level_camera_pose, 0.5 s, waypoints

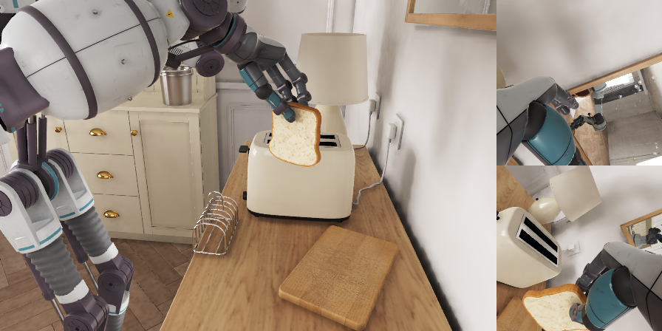R 80 164 670, 54 83 -13, 50 -20 84, 8, tips 22 43 153, 30 72 154, 6 71 154. L 144 -204 1081, 27 -2 -96, -93 -28 -25, 119, tips 21 14 152, 30 -130 154, 6 -130 154. Camera 484, 0 38 92, 100 0 0
R520541417554583487550480584008t500500500i500500500m500500500 L536449520527498404407472475119t500500500i500500500m500500500

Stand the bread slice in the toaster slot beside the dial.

R528539465564576490514501599007t500501500 L536449521526498404407472475119
